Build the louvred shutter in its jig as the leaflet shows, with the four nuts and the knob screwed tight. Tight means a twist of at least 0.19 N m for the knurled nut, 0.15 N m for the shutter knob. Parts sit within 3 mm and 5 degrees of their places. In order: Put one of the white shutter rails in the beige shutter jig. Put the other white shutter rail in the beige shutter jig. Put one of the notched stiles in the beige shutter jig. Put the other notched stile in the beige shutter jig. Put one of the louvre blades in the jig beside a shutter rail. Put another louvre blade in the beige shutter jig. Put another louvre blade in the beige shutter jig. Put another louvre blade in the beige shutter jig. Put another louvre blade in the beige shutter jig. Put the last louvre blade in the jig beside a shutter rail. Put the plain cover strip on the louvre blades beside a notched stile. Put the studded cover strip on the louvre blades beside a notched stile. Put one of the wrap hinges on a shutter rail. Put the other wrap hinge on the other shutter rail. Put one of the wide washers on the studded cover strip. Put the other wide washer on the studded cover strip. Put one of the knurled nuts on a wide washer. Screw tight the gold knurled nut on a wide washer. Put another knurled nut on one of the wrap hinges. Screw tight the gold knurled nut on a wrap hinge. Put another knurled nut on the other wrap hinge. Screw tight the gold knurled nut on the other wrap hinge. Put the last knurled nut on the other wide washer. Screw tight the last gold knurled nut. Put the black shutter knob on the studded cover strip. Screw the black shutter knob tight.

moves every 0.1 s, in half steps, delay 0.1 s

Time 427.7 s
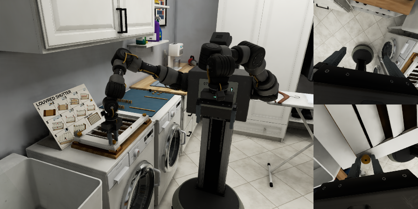C521 R443653501500600500546499589031e452552555 L555591429500600500408500539110e598534480

R500498500498374500500
R500500500498372500500
R502500500500374500500e509488493
R502500500500376502500e504494496
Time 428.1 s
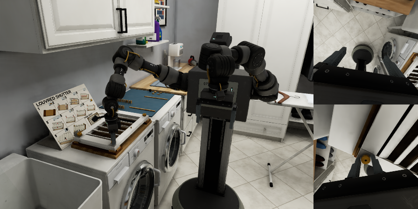C521 R442653501500600500459500591031e454548553 L555591430500600500408500539110e598534481

R500500500500374500500e498502502
R500500500500372500500
R500500500500372500500e500500502
R502498500500374500500e500500502
